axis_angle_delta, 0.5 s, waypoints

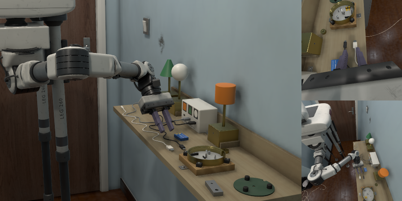R 564 392 60, 69 4 -72, 4 -100 -2, 26. Base. Camera 1738 -286 518, -85 45 -26, 46 89 1

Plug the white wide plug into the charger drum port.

position: 1.8 -0.9 -2.0; rotation: -0.05 0.03 -1.00 9.8
base: 0.0 0.0 0.0
